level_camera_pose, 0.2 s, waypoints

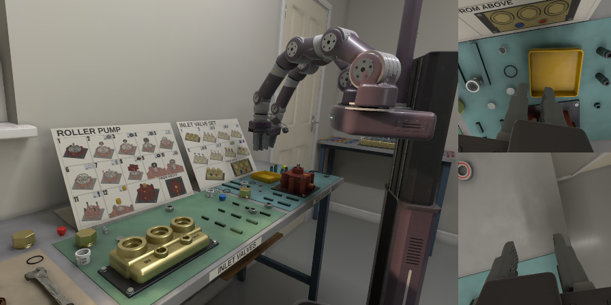R 239 270 1549, -13 97 21, 67 -7 74, 46. L 145 226 1241, 0 100 0, 85 0 53, 19. Base. Camera 378, 1 20 98, 100 -5 0
R560568637487597521567493574046 L536557560500600500585500553019 B500500500

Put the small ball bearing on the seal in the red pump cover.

R545569639482596523568495574046
